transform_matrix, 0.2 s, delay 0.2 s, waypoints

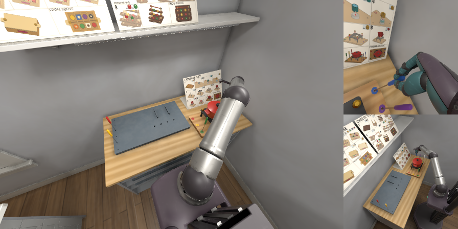R 528 -616 208, 5 -5 -100, 60 -80 7, 2, tips 15 37 124, 24 50 125, 6 58 125, -10 38 58, -22 41 52. Base. Camera 14 120 832, 60 -26 -76, -39 -92 0
matrix: 0.800 0.598 0.050 0.528 0.600 -0.798 -0.053 -0.616 0.008 0.073 -0.997 0.208; gripper: 0.002; thumb: 0.015 0.037 0.124; index: 0.024 0.050 0.125; middle: 0.006 0.058 0.125; ring: -0.010 0.038 0.058; little: -0.022 0.041 0.052
base: 0.000 0.000 0.000

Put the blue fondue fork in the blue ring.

matrix: 0.800 0.598 0.055 0.531 0.600 -0.796 -0.083 -0.612 -0.006 0.099 -0.995 0.199; gripper: 0.000; thumb: 0.016 0.046 0.121; index: 0.023 0.047 0.123; middle: 0.006 0.053 0.123; ring: -0.010 0.039 0.058; little: -0.021 0.041 0.052
